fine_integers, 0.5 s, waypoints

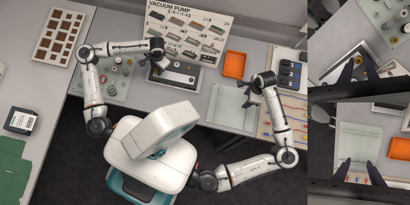R 490 -277 982, 0 0 -100, 98 22 0, 56. L 451 177 943, 0 0 -100, 31 95 0, 35. Base. Camera -69 -76 2267, 26 14 -96, 45 -89 -1
48952,-27702,98247,-19577,-24523,17,5636,45132,17695,94255,-4865,-31015,-5,3501,0,0,0

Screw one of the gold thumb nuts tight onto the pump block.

48951,-27700,98240,-19574,-24516,0,5636,45136,17712,94242,12150,-28959,-17,3501,0,-1,-2
